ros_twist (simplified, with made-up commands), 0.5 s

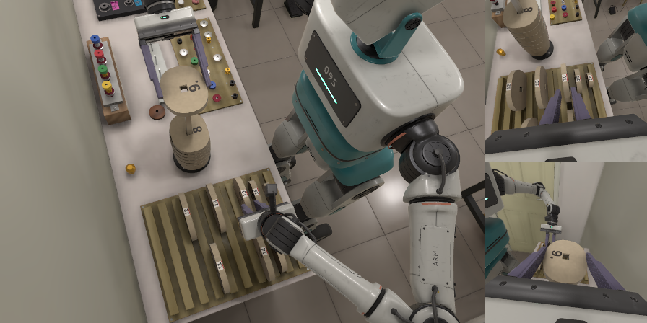R 433 -133 356, 5 90 -44, 100 -6 0, 100. L 349 125 106, -3 -50 -86, -100 7 0, 25. Base. Camera 553 338 1057, -23 -33 -92, -92 39 8

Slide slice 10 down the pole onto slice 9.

right_twist: {linear: {x: -0.001, y: 0.000, z: -0.008}, angular: {x: 0.00, y: 0.00, z: 0.00}}
right_gripper: {position: 0.095}
left_twist: {linear: {x: -0.001, y: -0.007, z: -0.023}, angular: {x: 0.00, y: 0.01, z: 0.00}}
left_gripper: {position: 0.025}
cmd_vel: {linear: {x: 0.000, y: 0.000}, angular: {z: 0.000}}
